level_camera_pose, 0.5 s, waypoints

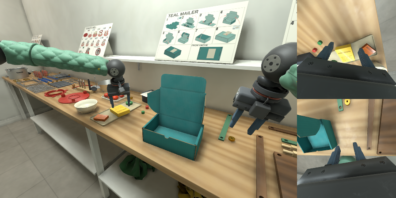R 287 251 354, -9 96 25, 84 21 -50, 41. L -163 311 674, -3 98 18, -99 0 -16, 77. Base. Camera 1229, -1 39 92, 100 3 0
R572563338491596525584521450041 L459578419497598518401500484077 B500500500

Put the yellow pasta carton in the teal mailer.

R572563339 L455581431493598516408500460097
